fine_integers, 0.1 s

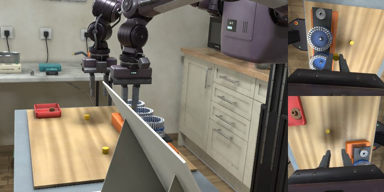R 556 -164 125, 0 1 -100, -100 1 0, 33. L 516 64 136, 0 0 -100, 100 -1 0, 17. Base. Camera 828 1040 435, -33 -91 -25, -94 33 5
55574,-16364,12489,-22074,22314,87,3251,51617,6387,13628,22274,22101,39,1745,0,0,0

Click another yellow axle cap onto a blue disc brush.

57598,-20386,9589,-22076,22327,34,3251,48968,4041,13554,22293,22092,-31,0,-4,-2,-2
